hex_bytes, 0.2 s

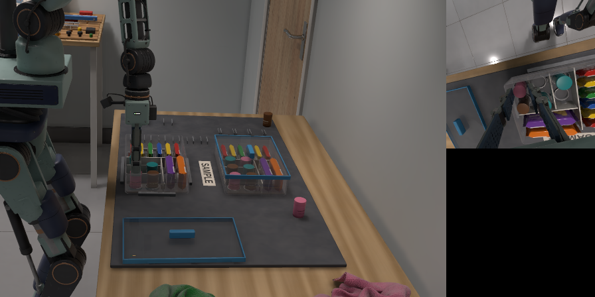R -175 744 1524, 2 99 -15, -14 16 98, 35. Base. Camera 822, 3 41 91, 100 -8 0

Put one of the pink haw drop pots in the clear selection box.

7FD7D16DB800800800BE2800800800
